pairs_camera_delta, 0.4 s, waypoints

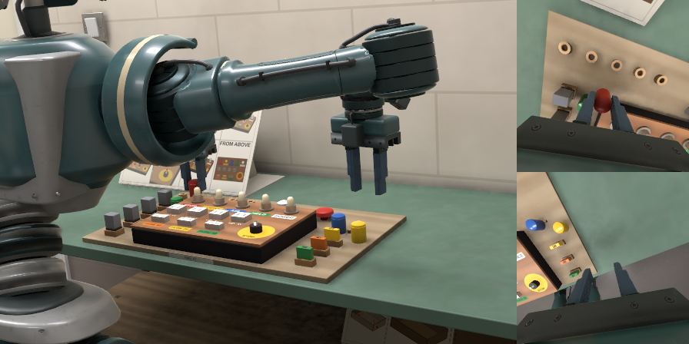R 188 23 1284, 9 96 25, 73 10 -68, 40. L -145 30 1727, 10 96 26, 87 4 -48, 28. Base. Camera 530, -9 -96 -26

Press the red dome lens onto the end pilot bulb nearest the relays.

R: position x=+0 y=+0 z=+0 | L: position x=-1 y=-35 z=-57 rotation rx=-3.8 ry=+1.9 rz=-6.0 grip=-7 | base forward=+0 left=+0 turn_left=+0.0
